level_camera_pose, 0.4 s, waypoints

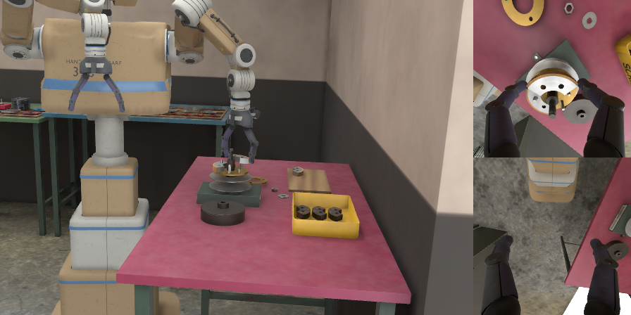R -406 233 1557, 0 100 0, 100 0 9, 126, tips 0 -74 146, 0 74 147. L 19 379 1599, 1 100 1, 75 0 -66, 83, tips 0 50 146, 0 -50 147. Base. Camera 513, 1 23 97, 100 -3 0
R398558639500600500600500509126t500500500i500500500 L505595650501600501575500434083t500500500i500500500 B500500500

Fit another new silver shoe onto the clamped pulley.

L505597650501600501575500434068t500492500i500512500
